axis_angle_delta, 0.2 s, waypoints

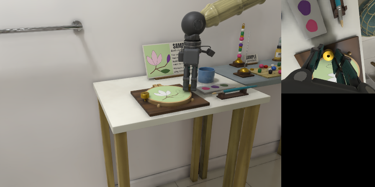R 673 -284 52, 0 0 -100, -48 88 0, 37. Base. Camera 234 450 351, 65 -66 -37, -72 -69 -3

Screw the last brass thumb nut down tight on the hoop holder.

position: -0.1 0.0 0.0; rotation: 0.00 0.00 -1.00 8.0; gripper: 2.1
base: 0.0 0.0 0.0
